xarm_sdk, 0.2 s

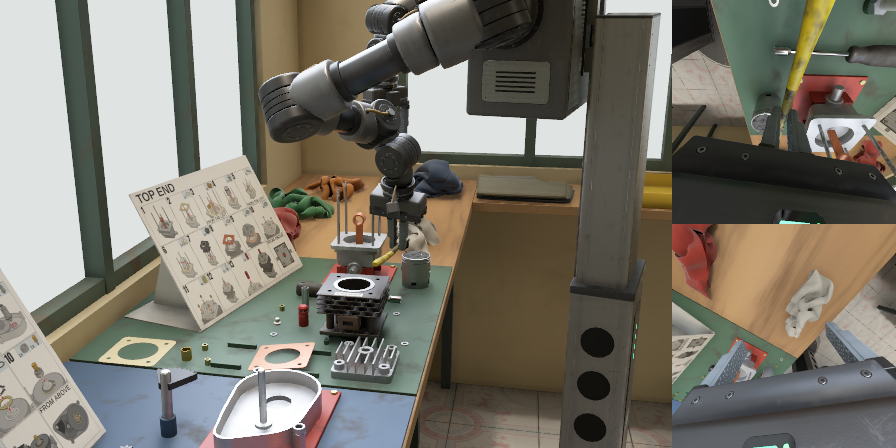R 490 -310 1089, 0 0 -100, -50 -86 0, 110. L 310 50 925, 9 -25 -96, 100 4 9, 11. Base. Camera -275 1542 1435, 42 -86 -28, -90 -44 -1
right.set_servo_cartesian([489.9, -310.4, 1089.0, 179.8, -0.1, -30.1])
right.set_gripper_position(850)
left.set_servo_cartesian([309.7, 50.3, 925.1, 174.9, 14.8, 91.0])
left.set_gripper_position(83)
base.move(0.0, 0.0, 0.0)

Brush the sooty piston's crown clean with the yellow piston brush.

right.set_servo_cartesian([489.8, -310.6, 1089.0, 179.8, -0.1, -30.1])
left.set_servo_cartesian([317.2, 39.9, 923.6, 178.5, 18.8, 106.4])
left.set_gripper_position(0)
